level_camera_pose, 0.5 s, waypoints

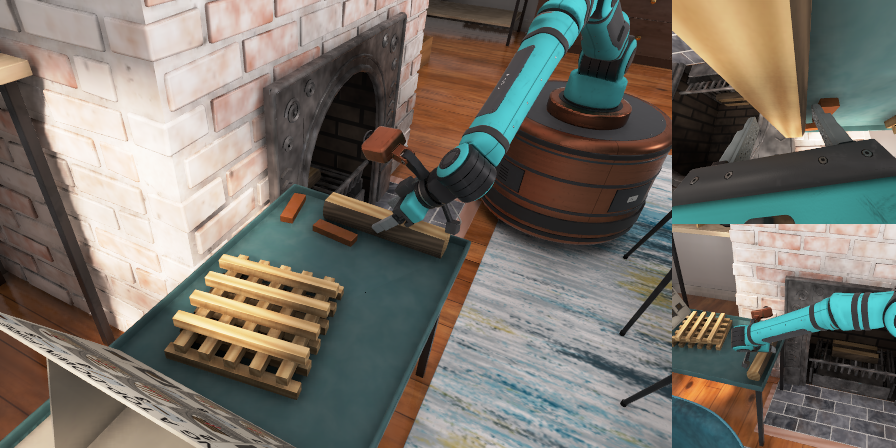R 130 600 833, -54 73 41, -46 15 -88, 74. Base. Camera 1100, 2 60 80, 100 -3 0
R533650458446573541454515412074 B500500500

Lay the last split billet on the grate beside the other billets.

R533656458446573542453515413074
